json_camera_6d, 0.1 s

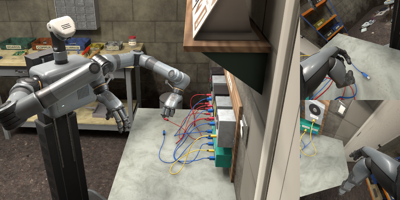R -138 91 1302, 3 89 45, 73 29 -62, 96, tips 17 -13 122, 29 106 123, 6 107 125, -18 107 121. L 99 91 1766, -8 86 51, 47 -42 78, 9, tips 17 -29 107, 26 -64 109, 6 -44 75, -13 -40 67. Base. Camera 1002, -3 -89 -45
{"right": {"position": [-0.138, 0.091, 1.302], "rotation": [0.684, -0.343, 0.644, 0.729, 0.287, -0.621], "gripper": 0.096, "thumb": [0.017, -0.013, 0.122], "index": [0.029, 0.106, 0.123], "middle": [0.006, 0.107, 0.125], "ring": [-0.018, 0.107, 0.121]}, "left": {"position": [0.099, 0.091, 1.766], "rotation": [-0.881, -0.301, 0.366, 0.466, -0.419, 0.779], "gripper": 0.009, "thumb": [0.017, -0.029, 0.107], "index": [0.026, -0.064, 0.109], "middle": [0.006, -0.044, 0.075], "ring": [-0.013, -0.040, 0.067]}, "base": [0.000, 0.000, 0.000]}

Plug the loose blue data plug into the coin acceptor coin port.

{"right": {"position": [-0.138, 0.091, 1.302], "rotation": [0.683, -0.344, 0.644, 0.730, 0.288, -0.620], "gripper": 0.096, "thumb": [0.017, -0.013, 0.122], "index": [0.029, 0.106, 0.124], "middle": [0.006, 0.107, 0.125], "ring": [-0.018, 0.107, 0.121]}, "left": {"position": [0.083, 0.107, 1.771], "rotation": [-0.693, -0.475, 0.542, 0.716, -0.373, 0.590], "gripper": 0.008, "thumb": [0.018, -0.029, 0.107], "index": [0.025, -0.064, 0.109], "middle": [0.006, -0.044, 0.075], "ring": [-0.013, -0.040, 0.067]}, "base": [0.000, 0.000, 0.000]}
